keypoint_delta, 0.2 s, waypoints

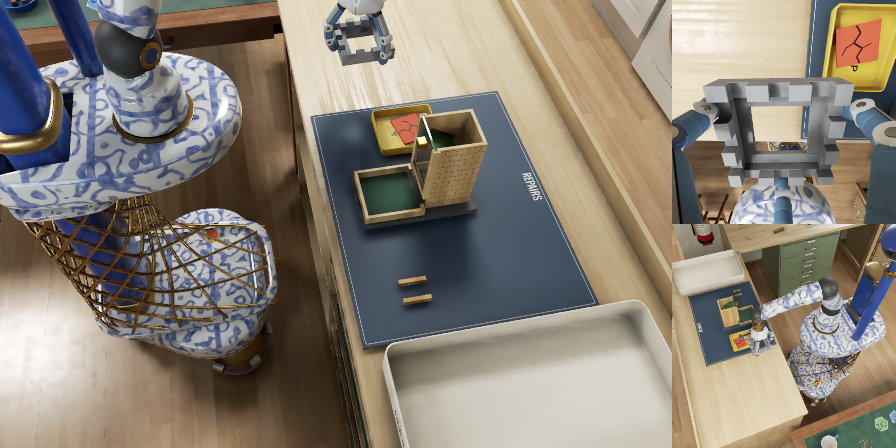R 54 763 925, -1 100 1, -32 0 -95, 107, tips 0 -70 146, 55 30 147, -46 25 147. Base. Camera 1769, 1 84 54, 100 -1 0

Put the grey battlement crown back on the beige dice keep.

R528471453498502482505499512t501522501i480477498m508491499 B500500500
